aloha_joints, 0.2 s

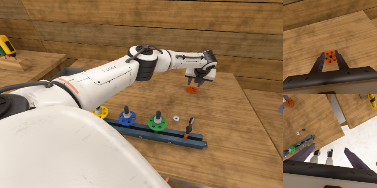R joints 117 15 -98 71 -65 98 -124, 503 -70 293, 0 0 -100, 0 -100 0, 128. L joints 84 19 -100 36 68 -58 -122, 756 320 49, 47 27 -84, 49 -87 0, 45. Torso joints 338. Base. Head 49 42. Camera 125 63 514, 49 56 -67, 75 -66 0
[1.460, 0.325, -1.744, 0.636, 1.186, -1.004, -2.124, 0.35, 2.050, 0.267, -1.709, 1.239, -1.133, 1.713, -2.170, 1.00, 0.338, 0.000, 0.000, 0.000, 0.854, 0.733]

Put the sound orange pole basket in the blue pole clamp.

[1.428, 0.304, -1.741, 0.598, 1.178, -0.977, -2.126, 0.35, 2.050, 0.267, -1.709, 1.240, -1.133, 1.713, -2.170, 1.00, 0.338, 0.000, 0.000, 0.000, 0.854, 0.733]
